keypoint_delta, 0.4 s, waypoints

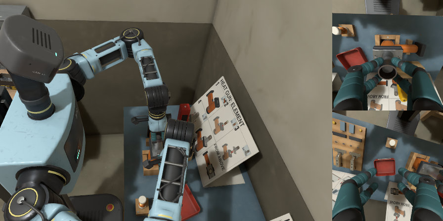R 74 684 353, 0 100 0, -38 0 93, 44, tips 19 -30 131, 19 30 131, -19 30 131, -19 -30 131. L 34 740 541, 8 100 1, -14 0 99, 14, tips 19 15 130, 19 -16 130, -19 -15 130, -19 15 130. Base. Camera 946, 6 73 68, 100 -9 0

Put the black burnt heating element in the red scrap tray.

R500500500501500496498500504t500500500i500500500m500500500r500499500 L500493501503501485499501514t499494498i500511496m500512496r500488495 B500500500
